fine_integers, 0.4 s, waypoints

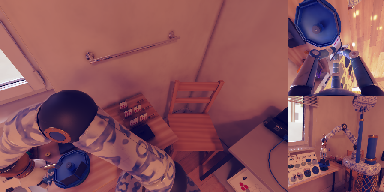R 322 395 905, -1 0 -100, -72 70 0, 0, tips 0 -9 146, 5 4 146, -6 4 146. Base. Head -29 46. Camera 10 112 1548, 61 -34 -72, -49 -87 0
32188,39499,90545,12164,-28892,35,0,0,-941,14576,457,383,14560,-571,359,14569,0,0,0,-5092,8030

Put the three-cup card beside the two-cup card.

32288,39236,86548,12014,-28927,82,1979,0,1013,13330,-2009,-1122,12509,1800,-1024,12612,5,-3,0,-5089,8031
